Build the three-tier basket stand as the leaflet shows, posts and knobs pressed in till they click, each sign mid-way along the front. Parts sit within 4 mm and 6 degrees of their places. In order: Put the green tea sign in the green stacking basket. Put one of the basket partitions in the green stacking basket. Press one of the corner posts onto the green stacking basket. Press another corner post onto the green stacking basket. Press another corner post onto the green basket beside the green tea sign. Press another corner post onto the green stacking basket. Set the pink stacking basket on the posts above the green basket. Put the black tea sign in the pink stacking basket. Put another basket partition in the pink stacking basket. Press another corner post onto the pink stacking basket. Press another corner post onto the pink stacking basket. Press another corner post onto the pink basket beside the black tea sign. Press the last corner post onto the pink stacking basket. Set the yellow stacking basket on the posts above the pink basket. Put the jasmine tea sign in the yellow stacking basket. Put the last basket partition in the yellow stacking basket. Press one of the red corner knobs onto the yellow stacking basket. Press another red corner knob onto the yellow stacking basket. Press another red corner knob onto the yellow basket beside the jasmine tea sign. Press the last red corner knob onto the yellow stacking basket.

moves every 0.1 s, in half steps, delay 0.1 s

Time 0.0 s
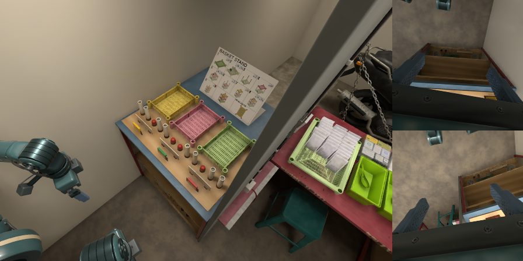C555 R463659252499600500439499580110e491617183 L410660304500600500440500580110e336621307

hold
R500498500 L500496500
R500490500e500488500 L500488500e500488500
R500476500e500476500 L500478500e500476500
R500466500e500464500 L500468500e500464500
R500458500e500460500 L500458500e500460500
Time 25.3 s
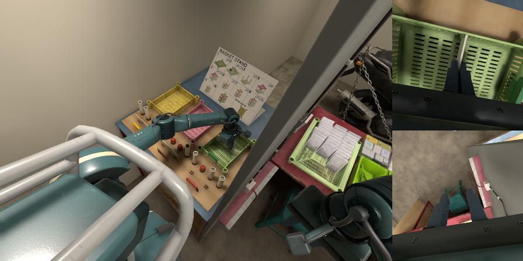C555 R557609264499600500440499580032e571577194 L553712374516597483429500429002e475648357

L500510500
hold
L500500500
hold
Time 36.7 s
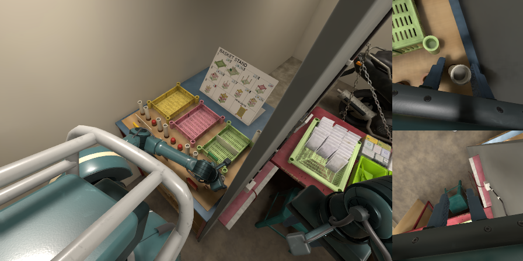C555 R557609264499600500440499580032e571577194 L540710328548587513527500404044e447668355

hold
hold
L500500500500500500460
L500500500500500500460
L500500500500500500461
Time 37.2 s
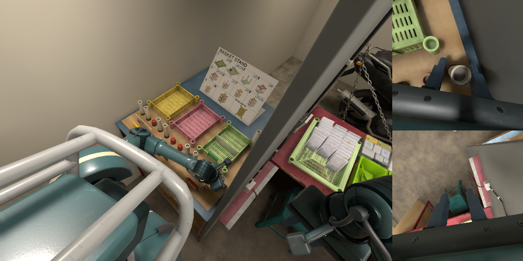C555 R558609264499600500440499580032e571577194 L540710328548587513527500404030e447668355

hold
hold
hold
L497486499
L495460497
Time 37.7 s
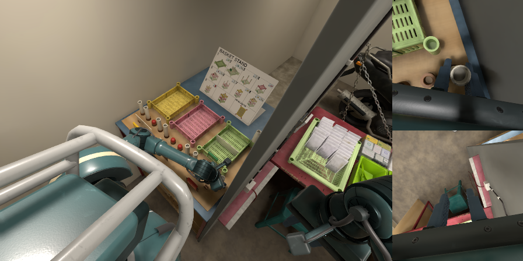C555 R558609264499600500440499580032e571577194 L540710328548587513527500404023e447667355

L485434507500498500500
L474422523501494502500
L475424552501490502500
L487440578500486500500
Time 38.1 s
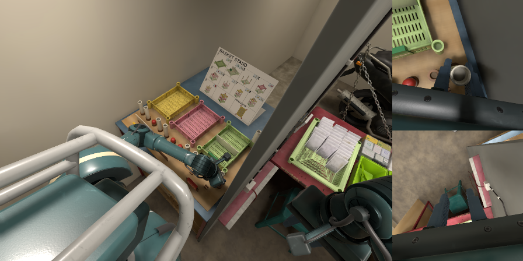C555 R557609264499600500440499580032e571577194 L537696331548587515529500404023e446662360

L502458598500482500500
L511472606500480500500
L518480610500480500500
L522488608500480500500e502474514
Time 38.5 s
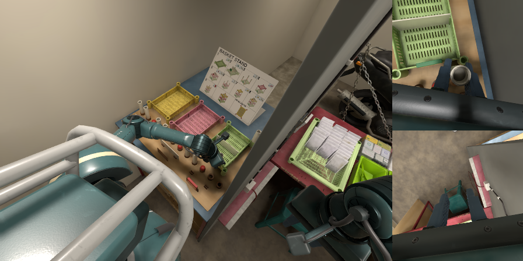C555 R558609264499600500440499580032e571577194 L537688351545587520541500409023e443656364

L525494610500480500500
L525496610502480499500
L527498609502480499500
L528500608502480499500
